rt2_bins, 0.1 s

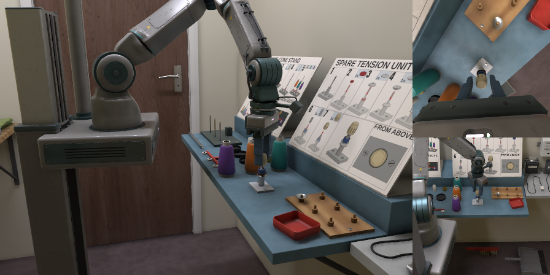R 463 -182 86, 0 0 -100, -56 -83 0, 38. Base. Camera 255 -1034 365, 7 97 -25, 100 -7 -1

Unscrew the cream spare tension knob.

0 128 128 128 128 128 128 254 128 128 128
